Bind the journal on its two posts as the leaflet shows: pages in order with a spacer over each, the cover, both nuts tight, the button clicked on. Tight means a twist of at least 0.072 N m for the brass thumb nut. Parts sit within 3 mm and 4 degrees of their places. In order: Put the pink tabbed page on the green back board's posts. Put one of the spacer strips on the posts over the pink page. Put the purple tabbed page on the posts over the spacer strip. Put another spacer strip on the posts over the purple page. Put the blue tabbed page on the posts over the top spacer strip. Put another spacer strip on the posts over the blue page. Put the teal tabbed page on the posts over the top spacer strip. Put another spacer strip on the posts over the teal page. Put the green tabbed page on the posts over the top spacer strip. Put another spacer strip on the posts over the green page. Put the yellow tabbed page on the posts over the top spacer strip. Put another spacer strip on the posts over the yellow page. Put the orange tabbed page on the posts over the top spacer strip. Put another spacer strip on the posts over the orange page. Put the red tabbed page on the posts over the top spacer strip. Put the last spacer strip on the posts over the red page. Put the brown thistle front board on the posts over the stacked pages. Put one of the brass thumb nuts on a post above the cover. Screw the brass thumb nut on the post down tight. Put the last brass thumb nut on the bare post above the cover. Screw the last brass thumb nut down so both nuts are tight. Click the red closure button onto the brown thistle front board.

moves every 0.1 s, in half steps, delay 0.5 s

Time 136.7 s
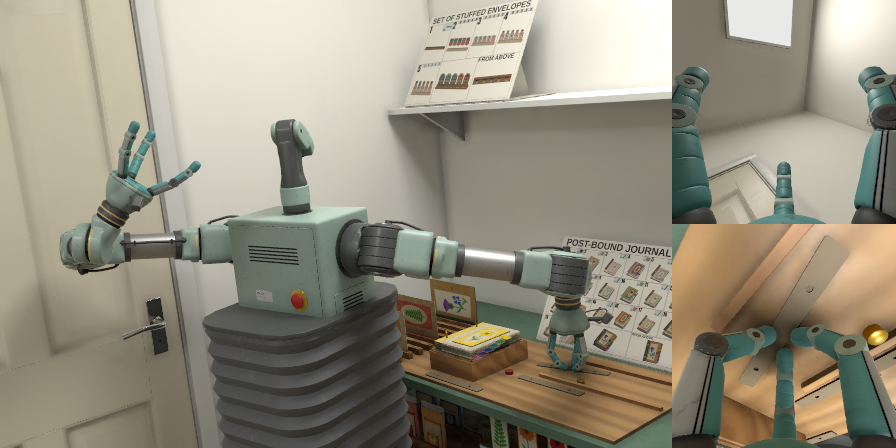C510 R625685709500600501438501421016t500483644i513509644m487509644e606609643 L412521641564425516576564492142t500582647i571459647m429459647e346578695

R498444499500506500500
R498416499500518500500
R496396500500534500500
R490382506500552500500
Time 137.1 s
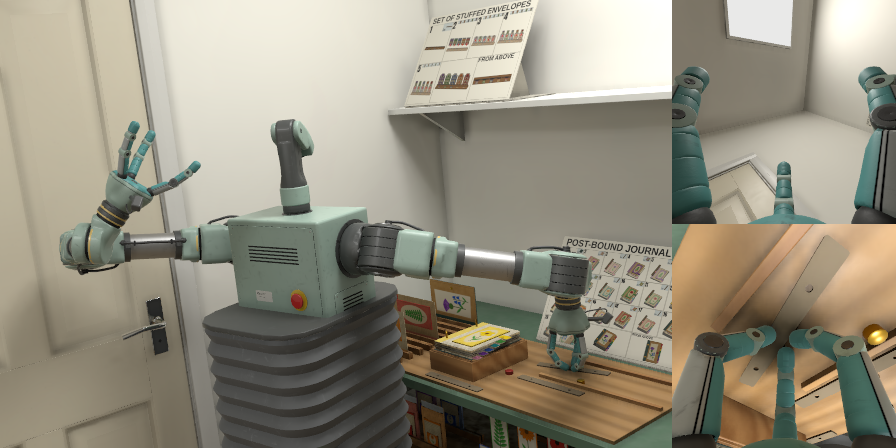C510 R625685709500600502438501421014t500482645i511509643m489509643e606609643 L412521641564425516576564492142t500582647i571459647m429459647e346578695

R478388511500566500500
R456412525499578502500
R433444540497584501500
R407476556497586501500
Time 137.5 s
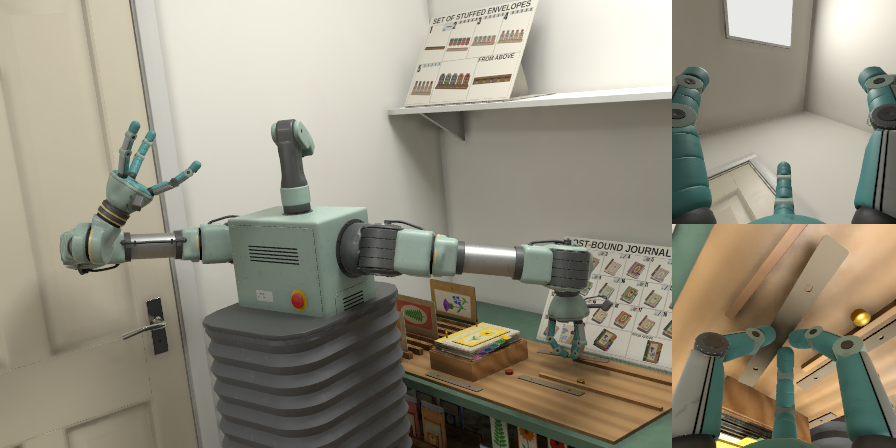C510 R625674709500600502434501425014t500482645i511508643m489508643e606605642 L412520641564425516576564492142t500582647i571459647m429459647e346578695

R391494568497586501500
R380504573499586502500
R376504576499586502500
R374506575499586502500
